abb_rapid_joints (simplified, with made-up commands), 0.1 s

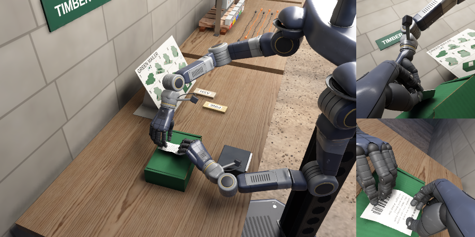R joints 33 64 -84 73 82 -52 -26, 556 -49 964, -4 6 -100, 51 86 3, 23, tips 15 28 124, 21 66 125, 4 66 125, -13 66 122, -28 68 109. L joints 4 0 -9 80 106 -53 -108, 479 -15 958, 49 -70 -52, -30 42 -86, 0, tips 16 -42 124, 22 -52 126, 4 -54 124, -13 -48 121, -27 -50 110. Torso joints 685. Base. Camera 564 800 1767, -5 -78 -63, -100 7 -1
T_ROB_R: MoveAbsJ [32.5,63.8,-84.3,72.8,82.5,-52.5,-25.6], v10, fine, tool0;
T_ROB_R: g_MoveTo 23.0;
T_ROB_R: Set_thumb [15.2,28.0,124.3];
T_ROB_R: Set_index [20.9,66.0,125.2];
T_ROB_R: Set_middle [4.0,66.0,125.3];
T_ROB_R: Set_ring [-12.8,66.2,121.6];
T_ROB_R: Set_little [-27.6,68.4,109.2];
T_ROB_L: MoveAbsJ [4.2,-0.4,-8.7,79.5,106.0,-53.3,-108.4], v10, fine, tool0;
T_ROB_L: g_MoveTo 0.0;
T_ROB_L: Set_thumb [15.7,-42.2,123.7];
T_ROB_L: Set_index [22.1,-52.0,125.6];
T_ROB_L: Set_middle [4.3,-54.0,124.3];
T_ROB_L: Set_ring [-12.5,-47.9,121.1];
T_ROB_L: Set_little [-27.2,-50.3,109.6];
Set_torso [684.9];
Set_base [0.0,0.0,0.0];

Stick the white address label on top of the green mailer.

T_ROB_R: MoveAbsJ [32.2,62.2,-84.6,71.4,82.0,-51.4,-27.0], v80, fine, tool0;
T_ROB_R: g_MoveTo 22.8;
T_ROB_R: Set_thumb [15.3,28.0,124.4];
T_ROB_R: Set_index [20.9,66.1,125.2];
T_ROB_R: Set_middle [4.1,66.0,124.6];
T_ROB_R: Set_ring [-12.8,66.1,121.7];
T_ROB_R: Set_little [-27.5,68.2,109.2];
T_ROB_L: g_MoveTo 0.1;
T_ROB_L: Set_thumb [17.4,-54.1,119.4];
T_ROB_L: Set_index [19.9,-42.0,121.9];
T_ROB_L: Set_middle [4.6,-49.2,121.9];
T_ROB_L: Set_ring [-12.5,-47.7,121.1];
T_ROB_L: Set_little [-27.3,-51.0,109.6];
